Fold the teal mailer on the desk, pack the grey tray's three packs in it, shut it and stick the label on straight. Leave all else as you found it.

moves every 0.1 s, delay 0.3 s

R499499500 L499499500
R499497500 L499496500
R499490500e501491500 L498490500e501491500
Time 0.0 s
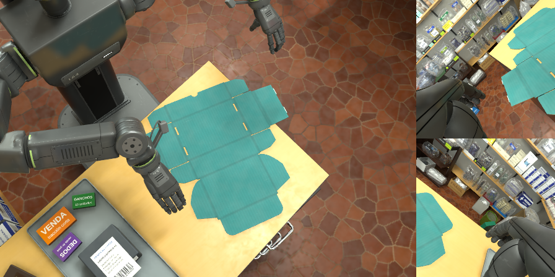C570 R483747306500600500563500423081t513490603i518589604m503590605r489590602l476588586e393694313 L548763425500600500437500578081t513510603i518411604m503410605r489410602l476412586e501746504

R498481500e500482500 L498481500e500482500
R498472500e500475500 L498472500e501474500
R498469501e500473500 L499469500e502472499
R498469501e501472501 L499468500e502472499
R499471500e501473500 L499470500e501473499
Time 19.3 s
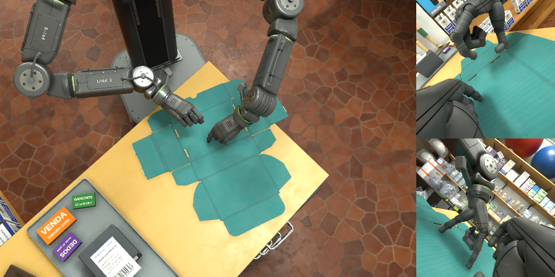C570 R498788366547581466566442452025t513513591i513565591m505537562r492534555l482533550e389749383 L518798362497600506588500548061t513511603i512412604m505463563r492466556l482467550e560743438

R485483533507500510500e496480492 Li504512503
R483484537509500513500e497480492
R479485537510499514500e496479493
R470490526508497513500e481477498
R460497513506494510500e465475507
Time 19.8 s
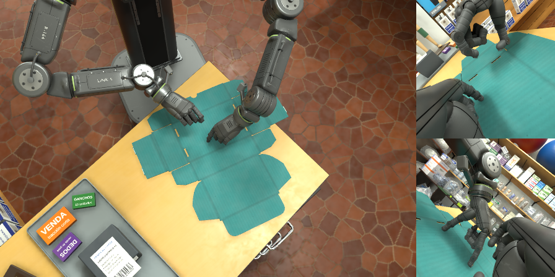C570 R497786370542585469569448450025t513513591i513565591m505537562r492534555l482533550e389746381 L518798362497600506588500548061t513511603i513412604m505463563r492466556l482467550e560743438

R453502502505492507500 Lt500496500
R450505498504492506500
R450506497504492506500
R451506496503491506500 Lt500495501i502512503
R451506495503491506500
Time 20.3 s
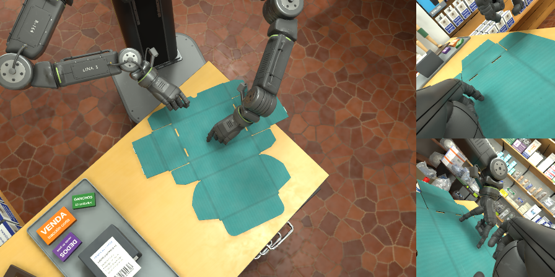C570 R483782379529594481579465449025t513513591i513565591m505537562r492534555l482533550e379736382 L518798362496600506588500548061t513511603i514413604m505463563r492466556l482467550e560743438

R454505496503492505500
R468503497502495503500
R483502498
hold
Li501511502
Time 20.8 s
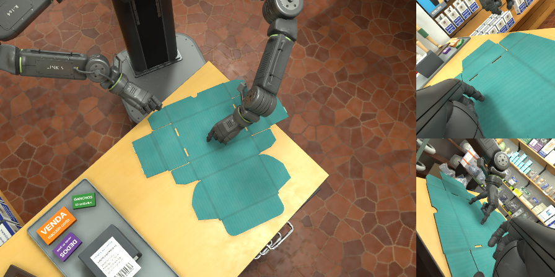C570 R461785378523597488587474458025t513513591i513565591m505537562r492534555l482533550e360725394 L518798362496600506588501548061t513512602i514413604m505463563r492466556l482467550e560743438

hold
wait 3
R502500501
Li500511503
hold
hold
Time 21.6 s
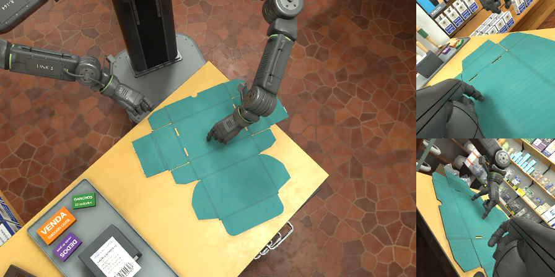C570 R457786378522597490588476460025t513513591i513565591m505537562r492534555l482533550e357723398 L518798362496600506588501547061t512512602i514413604m505463563r492466556l482467550e560743438

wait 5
Lt501495501i500511502
hold
hold
hold
R504485502
R511472504501502501500
R524475511502504502500
